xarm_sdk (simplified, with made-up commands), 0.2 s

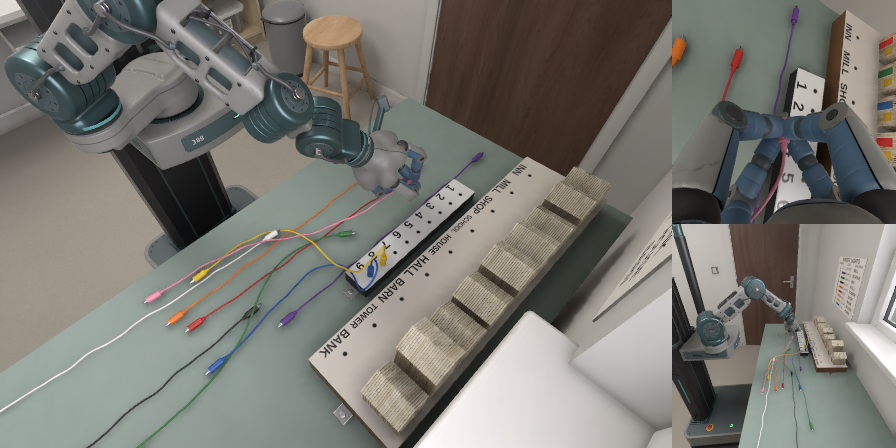R 568 203 832, 28 62 -73, 88 -48 -7, 8, tips 0 -11 153, 8 0 152, 0 16 155, -16 0 156. Camera 841 -270 1404, -43 41 -80, 74 68 -5
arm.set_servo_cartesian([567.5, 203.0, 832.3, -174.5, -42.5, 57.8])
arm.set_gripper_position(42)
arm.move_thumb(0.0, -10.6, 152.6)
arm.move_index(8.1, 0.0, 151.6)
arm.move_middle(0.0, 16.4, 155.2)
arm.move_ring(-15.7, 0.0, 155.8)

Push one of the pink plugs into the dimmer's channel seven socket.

arm.set_servo_cartesian([567.2, 201.4, 832.9, -174.9, -41.1, 59.4])
arm.set_gripper_position(0)
arm.move_thumb(0.0, -0.6, 147.1)
arm.move_index(-8.3, 0.0, 140.7)
arm.move_middle(0.0, -8.6, 139.7)
arm.move_ring(10.3, 0.0, 139.3)
